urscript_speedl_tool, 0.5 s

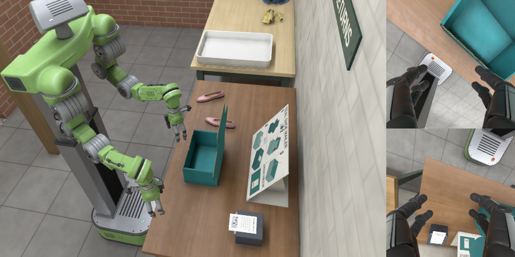R -212 1086 618, 9 99 6, -14 -5 99, 83, tips 18 -53 147, 18 46 147, -18 46 147, -18 -46 147. L -152 1117 1027, 0 100 -1, 45 -1 -89, 92, tips 18 55 147, 18 -53 147, -18 -53 147, -18 53 147. Base. Camera 1305, -5 73 68, 100 6 0

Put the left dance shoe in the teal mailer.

speedl(in_tool([-0.174, 0.010, -0.059, -0.15, -0.34, -0.78]), a=5) # right
rq_move(142) # right
set_thumb([0.000, 0.026, 0.000]) # right
set_index([0.000, -0.017, 0.000]) # right
set_middle([0.000, -0.017, 0.000]) # right
set_ring([0.000, 0.017, 0.000]) # right
speedl(in_tool([0.203, -0.138, 0.005, 0.00, 0.01, -1.51]), a=5) # left
rq_move(73) # left
set_thumb([0.000, -0.011, -0.001]) # left
set_index([0.000, -0.008, -0.001]) # left
set_middle([0.000, -0.008, -0.001]) # left
set_ring([0.000, 0.008, -0.001]) # left
set_base([0.000, 0.000, 0.000])
